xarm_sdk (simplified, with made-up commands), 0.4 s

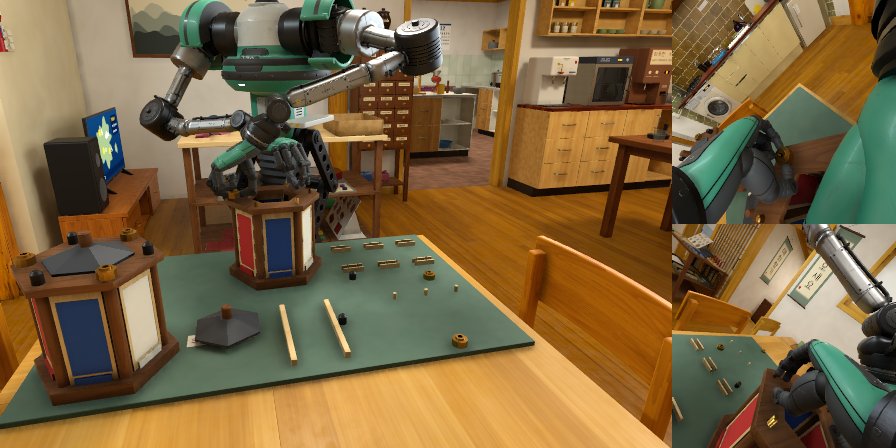R 273 252 215, 16 47 -87, 29 82 50, 15, tips 15 32 123, 24 62 125, 6 62 125, -10 40 66, -21 39 60. L 396 157 193, 0 0 -100, -52 86 0, 13, tips 17 -27 106, 17 -66 108, 6 -44 74, -10 -40 66, -21 -39 60. Base. Camera 1122 775 468, -84 -42 -34, -45 89 0
right.set_servo_cartesian([273.2, 251.7, 214.8, 150.2, -0.3, 160.5])
right.set_gripper_position(134)
right.move_thumb(15.1, 31.8, 123.4)
right.move_index(23.7, 61.9, 125.5)
right.move_middle(6.2, 62.0, 125.4)
right.move_ring(-9.6, 40.5, 66.3)
right.move_little(-20.8, 39.3, 59.8)
left.set_servo_cartesian([396.3, 157.4, 193.4, 180.0, 0.3, -148.8])
left.set_gripper_position(117)
left.move_thumb(17.3, -26.7, 106.2)
left.move_index(17.3, -66.2, 107.8)
left.move_middle(6.3, -43.7, 73.8)
left.move_ring(-9.9, -39.9, 65.9)
left.move_little(-21.5, -38.8, 59.8)
base.move(0.0, 0.0, 0.0)

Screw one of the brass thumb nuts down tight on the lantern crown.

right.set_servo_cartesian([274.6, 250.1, 207.3, 150.7, -0.2, 160.2])
right.set_gripper_position(270)
right.move_thumb(14.1, 16.8, 126.4)
right.move_index(23.8, 62.0, 125.5)
right.move_middle(6.2, 62.1, 125.4)
right.move_ring(-9.7, 40.6, 66.2)
right.move_little(-21.3, 38.8, 59.6)
left.set_servo_cartesian([396.7, 157.3, 192.6, 179.8, 0.1, -184.1])
left.set_gripper_position(0)
left.move_thumb(17.2, -34.5, 102.9)
left.move_index(19.3, -54.2, 102.8)
left.move_middle(6.3, -43.7, 70.7)
left.move_ring(-9.9, -39.9, 62.9)
left.move_little(-20.5, -38.8, 56.8)
